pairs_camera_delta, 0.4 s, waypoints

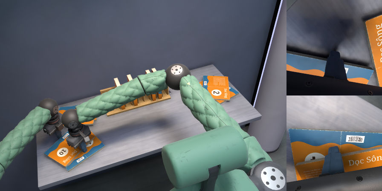R -288 263 1322, 12 77 63, -55 58 -60, 0. L -433 209 1401, 4 73 68, 55 -58 60, 0. Base. Camera 1067, -8 -75 -66

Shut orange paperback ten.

R: position x=-6 y=-9 z=-3 rotation rx=+0.0 ry=+0.0 rz=+0.1 | L: position x=+3 y=-6 z=-8 | base forward=+0 left=+0 turn_left=+0.0
